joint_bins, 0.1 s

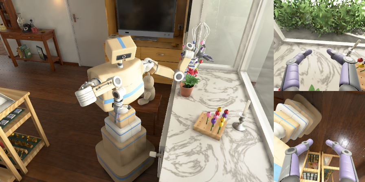R joints 123 31 -88 135 -84 38 -112, 245 -207 236, -15 -5 -99, 62 -78 -5, 36, tips 0 -27 146, 0 26 147. L joints 56 41 41 101 47 -105 29, 367 751 412, 74 54 -40, 61 -79 7, 41, tips 0 29 146, 0 -29 147. Torso joints 376. Base. Camera 1056 -715 1110, -63 54 -56, 66 75 -2

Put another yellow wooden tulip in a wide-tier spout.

128 128 128 128 128 128 128 72 128 128 128 128 128 128 136 120 131 118 123 130 117 84 128 128 128 128 128 128 128 128 128 128
